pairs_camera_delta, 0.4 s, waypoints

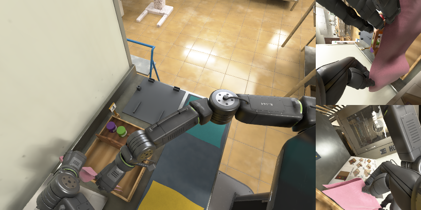R -172 264 547, -49 46 74, -47 57 -67, 0, tips 12 29 106, 14 40 105, 3 40 106, -10 38 102, -23 40 92. L -306 213 583, -64 32 70, -37 66 -65, 0, tips 13 -32 106, 19 -43 106, 4 -43 107, -11 -39 102, -24 -40 92. Base. Camera 857, -3 -52 -85

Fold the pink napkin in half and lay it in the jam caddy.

R: position x=+2 y=+30 z=+47 thumb thumb_x=+3 thumb_y=+23 thumb_z=-9 index index_x=+2 index_y=-11 index_z=-4 middle middle_x=+1 middle_y=-7 middle_z=-4 ring ring_x=+0 ring_y=+0 ring_z=+0 little little_x=+0 little_y=+0 little_z=+0 | L: position x=+2 y=+29 z=+47 thumb thumb_x=+2 thumb_y=-23 thumb_z=-9 index index_x=-2 index_y=+14 index_z=-6 middle middle_x=+0 middle_y=+7 middle_z=-3 ring ring_x=+0 ring_y=+0 ring_z=+0 little little_x=+0 little_y=-1 little_z=+0 | base forward=+0 left=+0 turn_left=+0.0
